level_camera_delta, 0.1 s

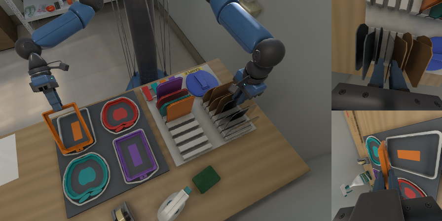R -416 584 342, 31 67 -67, -28 74 61, 11. L 272 561 364, 0 100 0, -42 0 91, 16. Base. Camera 741, 0 87 49, 100 0 0

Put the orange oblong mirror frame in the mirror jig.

R499506501500500500531 L500507500500500500484 B500500500
